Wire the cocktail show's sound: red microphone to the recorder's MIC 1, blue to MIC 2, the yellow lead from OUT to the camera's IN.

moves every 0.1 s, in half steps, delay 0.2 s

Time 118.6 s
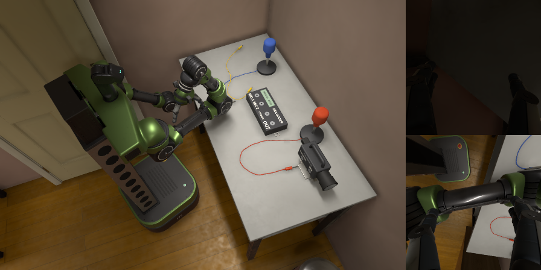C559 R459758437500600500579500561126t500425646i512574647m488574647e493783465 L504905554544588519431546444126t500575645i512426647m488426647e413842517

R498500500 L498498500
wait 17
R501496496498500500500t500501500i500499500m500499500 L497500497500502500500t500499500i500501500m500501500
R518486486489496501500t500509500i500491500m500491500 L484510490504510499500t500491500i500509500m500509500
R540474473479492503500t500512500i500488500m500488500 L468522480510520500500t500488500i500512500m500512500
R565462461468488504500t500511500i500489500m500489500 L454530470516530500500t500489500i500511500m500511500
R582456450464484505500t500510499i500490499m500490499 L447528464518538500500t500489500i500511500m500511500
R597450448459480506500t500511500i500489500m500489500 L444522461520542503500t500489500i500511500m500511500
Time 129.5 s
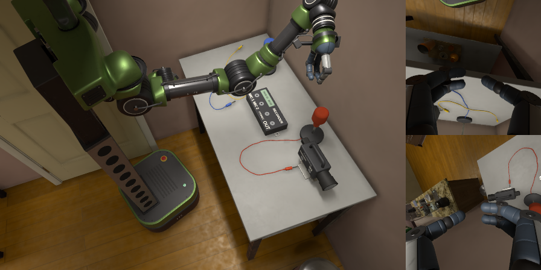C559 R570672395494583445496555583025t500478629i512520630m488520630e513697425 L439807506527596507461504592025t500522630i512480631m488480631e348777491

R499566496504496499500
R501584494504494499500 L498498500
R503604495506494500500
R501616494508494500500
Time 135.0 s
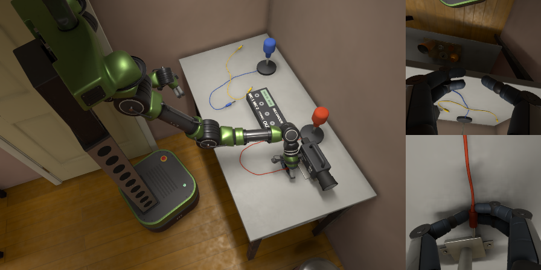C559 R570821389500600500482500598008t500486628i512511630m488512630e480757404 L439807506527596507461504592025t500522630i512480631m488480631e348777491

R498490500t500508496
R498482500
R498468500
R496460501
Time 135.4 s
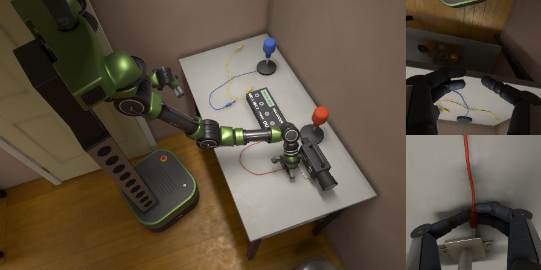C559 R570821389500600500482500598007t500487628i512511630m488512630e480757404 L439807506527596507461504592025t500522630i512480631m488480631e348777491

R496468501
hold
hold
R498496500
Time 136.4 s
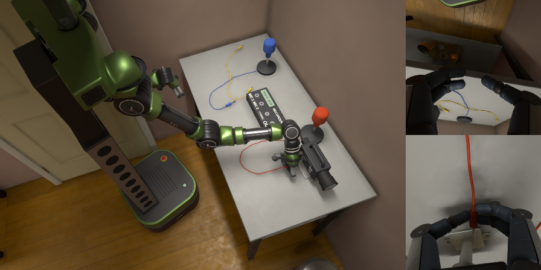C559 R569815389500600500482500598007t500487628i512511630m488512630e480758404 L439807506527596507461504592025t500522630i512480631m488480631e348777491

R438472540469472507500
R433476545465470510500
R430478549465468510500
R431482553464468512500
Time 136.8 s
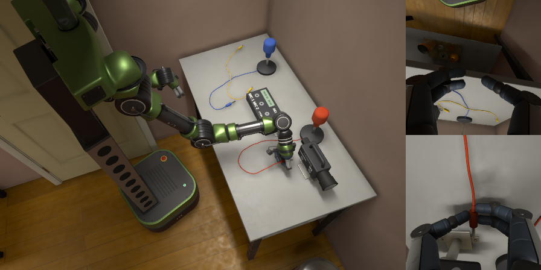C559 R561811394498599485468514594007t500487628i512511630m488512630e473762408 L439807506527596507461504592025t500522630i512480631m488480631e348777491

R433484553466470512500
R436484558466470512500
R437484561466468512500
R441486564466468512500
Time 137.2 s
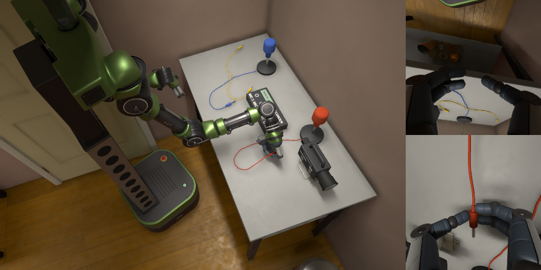C559 R550808403496593464450530582007t500487628i512511630m488512630e462768413 L439807506527596507461504592025t500522630i512480631m488480631e348777491

R442488566468468513500
R444488568468468513500
R447490571468468513500
R449492574468466513500
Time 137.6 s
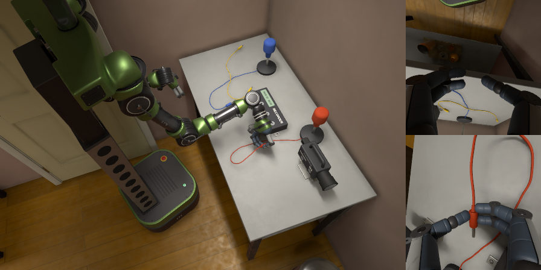C559 R539805415499583444432541561007t500487628i512511630m488512630e451771417 L439807506527596507461504592025t500522630i512480631m488480631e348777491

R452492577468466511500
R452492579470466511500
R453494581470466511500
R457494582470466511500
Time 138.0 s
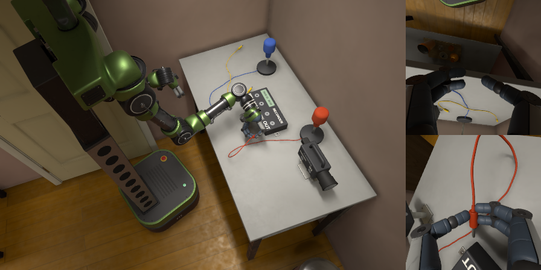C559 R531803427507571430419545538007t500487628i512511630m488512630e445773420 L439807506527596507461504592025t500522630i512480631m488480631e348777491

R459494582468466511500
R459492582469466509500
R460492585469466509500
R462492585469464509500
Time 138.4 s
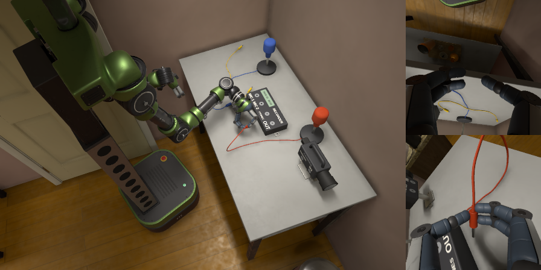C559 R525802439517559421412545515007t500487628i512511630m488512630e442773423 L439807506527596507461504592025t500522630i512480631m488480631e348777491

R467490584469464509500
R471490583469464507500
R475488582471466507500
R482486580469466507500
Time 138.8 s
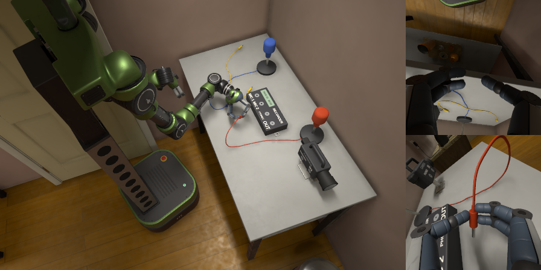C559 R520801454531545416409541488007t500487628i512511630m488512630e439772427 L439807506527596507461504592025t500522630i512480631m488480631e348777491

R489484578469466507500
R498482576469464507500
R509482572469464507500
R521480565468466506500
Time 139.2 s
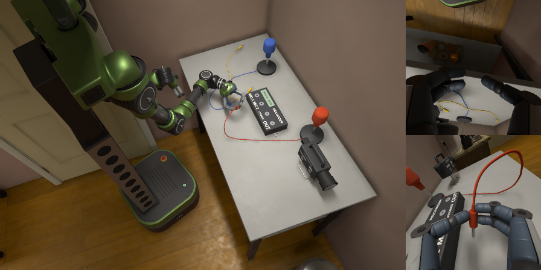C559 R517798470549530418414531460007t500487628i512511630m488512630e437771432 L439807506527596507461504592025t500522630i512480631m488480631e348777491

R534478562468466504500
R548476555468466504500
R557476551468466506500
R569476544468466506500
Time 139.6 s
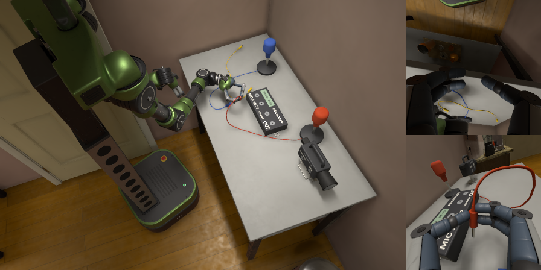C559 R522794480562518424422520441007t500487628i512511630m488512630e438770435 L439807506527596507461504592025t500522630i512480631m488480631e348777491

R575476539468466506500
R578478534468466504500
R575484529470468503500
R561498521475474502500
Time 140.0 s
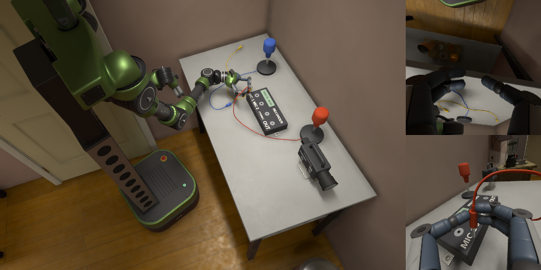C559 R534790488576506435434504425007t500487628i512511630m488512630e440769437 L439807506527596507461504592025t500522630i512480631m488480631e348777491

R542512515483480502500
R521514507
hold
hold
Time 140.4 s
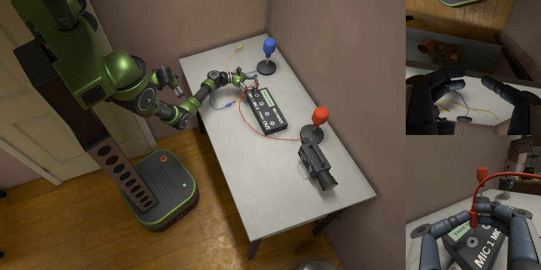C559 R544790492584499446446492416007t500487628i512511630m488512630e443768436 L439807506527596507461504592025t500522630i512480631m488480631e348777491

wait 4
R501500496
hold
hold
hold
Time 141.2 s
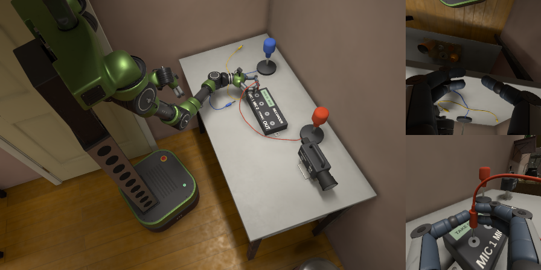C559 R545791493585499447447491416007t500487628i512511630m488512630e444768436 L439807506527596507461504592025t500522630i512480631m488480631e348777491

R499504498
R500510498498500501500
R500514498
R500516498
R499514498
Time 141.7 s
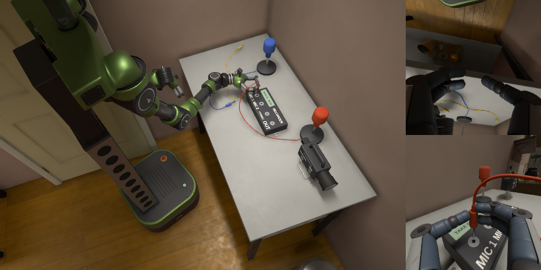C559 R545792492585499447447491416007t500487628i512511630m488512630e444768436 L439807506527596507461504592025t500522630i512480631m488480631e348777491

R499512498
R499512498
R499512498
R499510498
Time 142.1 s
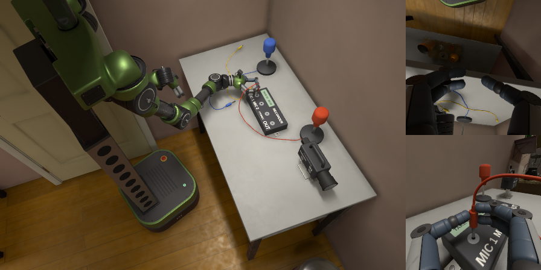C559 R545795492585499447447490416007t500487628i512511630m488512630e444768437 L439807506527596507461504592025t500522630i512480631m488480631e348777491

hold
R498500500
hold
hold
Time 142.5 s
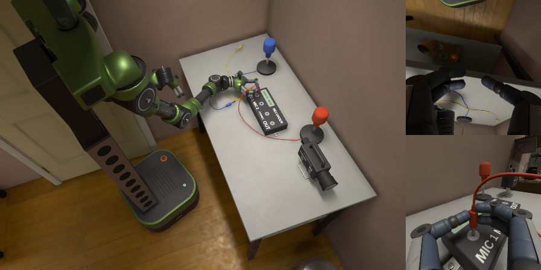C559 R545797492585499447447490416007t500487628i512511630m488512630e445768438 L439807506527596507461504592025t500522630i512480631m488480631e348777491

R499506498t500512493i500491495m500489495
R499512498t500514491i500489494m500488494
R499520498
R499526498m500488493
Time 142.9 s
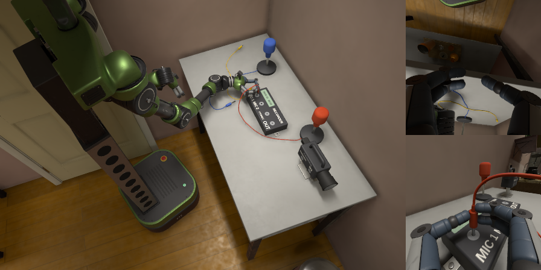C559 R545797492585499447447490416007t500487628i512511630m488512630e445767438 L439807506527596507461504592025t500522630i512480631m488480631e348777491

R499530498
R499530498
R499534498
R499534498
